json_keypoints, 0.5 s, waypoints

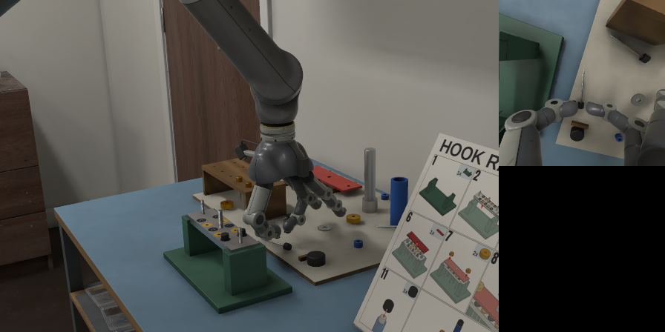R 618 -165 37, 0 0 -100, 98 19 0, 12, tips 0 -19 158, 30 125 157, 0 17 160, -30 125 157. Base. Camera -24 -1138 540, 49 82 -31, 85 -53 -5
{"arm": {"points": [618.1, -165.0, 157.2, 602.6, -167.8, 37.2, 633.8, -161.8, 37.2], "thumb": [0.0, -18.5, 157.8], "index": [30.3, 124.8, 156.9], "middle": [0.0, 16.6, 159.8], "ring": [-30.3, 124.9, 156.7]}, "base": [0.0, 0.0, 0.000]}

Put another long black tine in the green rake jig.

{"arm": {"points": [618.3, -162.9, 130.2, 602.4, -164.7, 10.2, 634.2, -160.6, 10.2], "thumb": [0.0, -18.8, 158.2], "index": [30.3, 124.4, 156.3], "middle": [0.0, 16.6, 160.2], "ring": [-30.3, 125.1, 156.8]}}
